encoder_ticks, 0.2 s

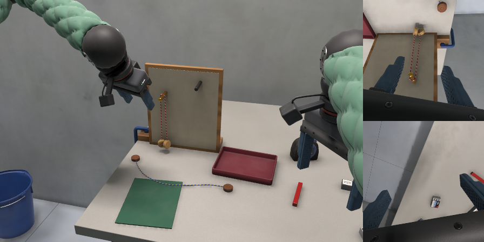R joints 104 39 -89 96 101 -98 58, 806 -155 203, 0 0 -100, 0 100 0, 110. L joints 136 54 -122 136 82 -94 111, 602 293 200, 41 40 -82, -62 78 7, 59. Torso joints 487. Camera 404 -518 565, 32 83 -45, 93 -36 -1
3226,2490,1031,3136,3199,934,2703,110,3596,2668,660,3596,2977,980,3315,59,487

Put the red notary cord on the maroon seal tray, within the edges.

3227,2490,1031,3136,3199,934,2703,110,3562,2608,646,3603,2920,949,3462,55,487
